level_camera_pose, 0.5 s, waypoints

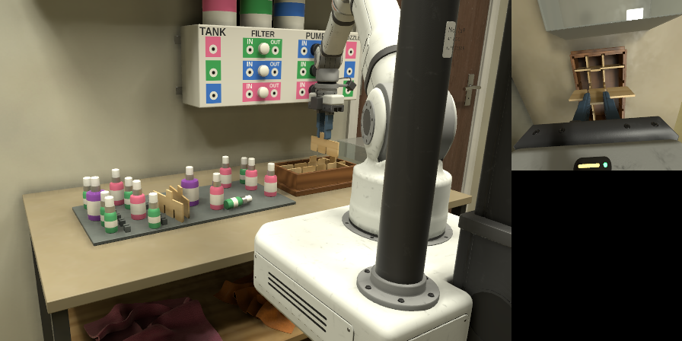R 210 235 1280, 0 100 -1, 50 -1 -86, 23. Base. Camera 382, 0 26 96, 100 -2 0
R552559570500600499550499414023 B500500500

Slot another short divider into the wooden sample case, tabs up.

R553564570500600500550500414000
